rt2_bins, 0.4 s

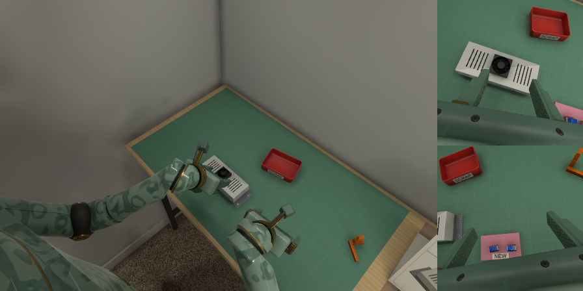R 464 -251 116, 63 -12 -77, -17 -98 1, 110. L 520 -29 112, 65 -12 -75, -16 -99 1, 64. Base. Camera 143 -293 832, 52 35 -78, 53 -85 -3

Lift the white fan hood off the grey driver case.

0 128 128 128 128 128 128 0 128 128 128 128 128 128 107 162 169 111
